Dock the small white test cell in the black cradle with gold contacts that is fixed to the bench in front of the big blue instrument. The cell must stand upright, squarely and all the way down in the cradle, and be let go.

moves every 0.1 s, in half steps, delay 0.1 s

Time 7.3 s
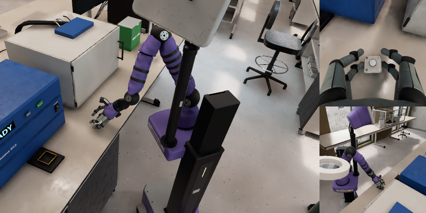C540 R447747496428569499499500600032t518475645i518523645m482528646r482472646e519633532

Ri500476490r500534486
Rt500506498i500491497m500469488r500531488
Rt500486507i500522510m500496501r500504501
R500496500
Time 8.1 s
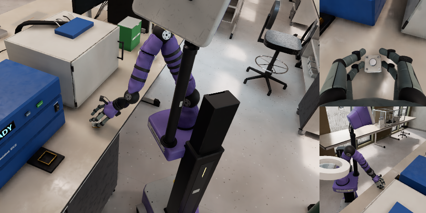C540 R447744496428569499499500600030t518477647i518523647m482528648r482472648e521632531

R486444462500504500500m500490498r500510498
R472446434500508500500m500489498r500511497
R463460408500512500500m500488497
R456474395501514502500r500512496
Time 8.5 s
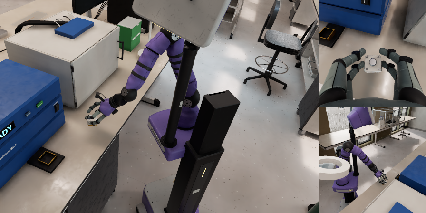C540 R442732485428569502503500600031t518476647i518523646m482528648r482472648e529627523

R454486389500518500500m500487496r500512496
R454492386498520501500m500486496r500513496
R454498386498520501500m500485496r500514496
R452502390500518500500m500485495
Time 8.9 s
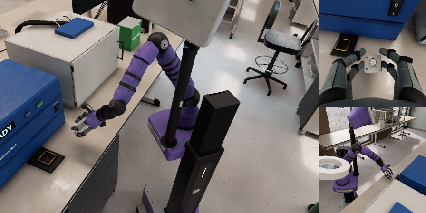C540 R431730458429569513518500598031t518476647i518523646m482527648r482472648e511638507

R453504397501516502500m500484495r500516495
R457506408500514503500
R463508421500512503500m500483495r500517495
R469508437500510503500r500518494
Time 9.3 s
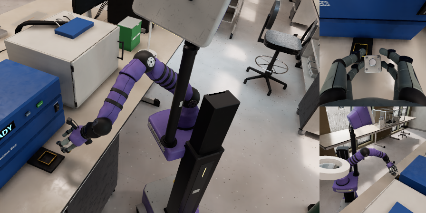C540 R423732439431569521529500596031t518476647i518523646m482527647r482472647e502650494

R474508449498506501500m500482494r500519494
R478506463498502501500
R486504478m500481494r500520494
R493502485m500480494r500520493
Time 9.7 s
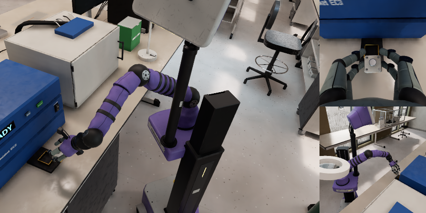C540 R418734429431569524533500595031t518476647i518523646m482527647r482473647e498661483

R498502494500500500500m500480493r500521493
Rm500479493r500522493
Rm500478493
Rr500523493
